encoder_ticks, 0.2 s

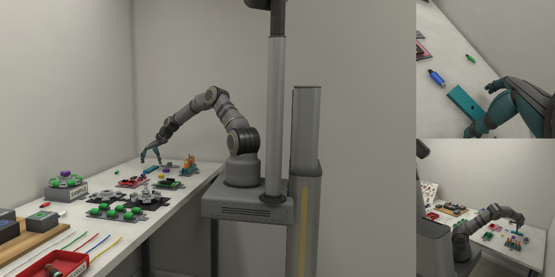R joints 54 48 24 77 10 28 -47, 554 -295 45, 0 0 -100, 100 -5 0, 81, tips 12 -7 104, 20 87 105, 5 88 105. Torso joints 493. Base. Camera -117 1267 436, 24 -96 -16, -97 -24 0
2660,2598,2322,2923,2162,2362,1515,81,12,-7,104,20,87,105,5,88,105,493,0,0,2048

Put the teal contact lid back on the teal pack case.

2666,2624,2331,2916,2162,2356,1496,57,12,7,104,20,75,105,5,76,105,493,0,0,2048
